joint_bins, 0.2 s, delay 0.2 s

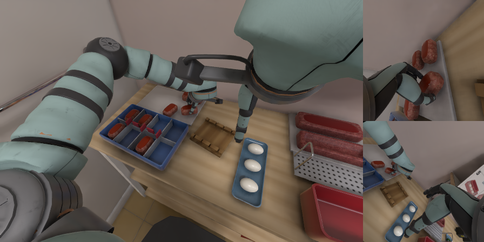R joints 142 44 -83 121 -113 101 -105, 343 22 302, 0 0 -100, 100 0 0, 81, tips 13 -10 103, 18 89 104, 3 90 105. L joints 103 47 -110 88 -140 93 -109, 581 238 39, -16 22 -96, -82 -57 0, 23, tips 13 -14 104, 13 -63 105, 5 -37 59. Torso joints 237. Base. Head 26 41. Camera 138 38 491, 58 33 -74, 43 -90 -6

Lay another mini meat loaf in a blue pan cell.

128 128 128 128 128 128 128 255 128 128 128 128 128 128 128 128 128 144 136 126 142 135 146 129 22 128 128 128 128 128 128 128 128 128 128 128 128 128 128 128
